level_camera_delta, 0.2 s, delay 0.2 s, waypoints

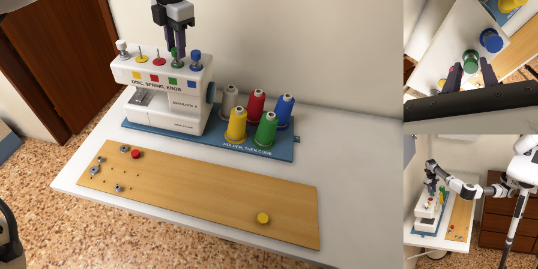R -71 308 557, 0 100 0, 63 0 -78, 35. Base. Camera 588, -1 76 65, 100 1 0

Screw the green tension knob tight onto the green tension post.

R499500499500389500500 B499500500
